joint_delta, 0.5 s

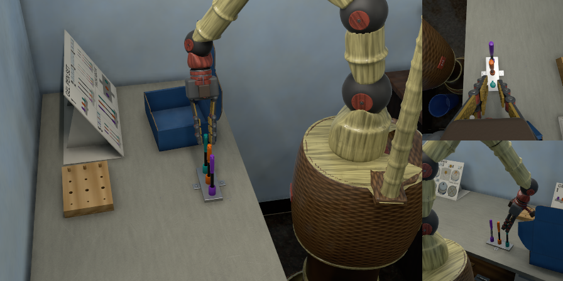R joints 20 11 31 104 26 51 -144, 466 -54 146, -10 40 -91, 97 25 1, 24. Torso joints 251. Base. Camera 367 1310 1193, 5 -79 -61, -100 -6 0

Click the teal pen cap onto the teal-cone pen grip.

R500488492503495515509503
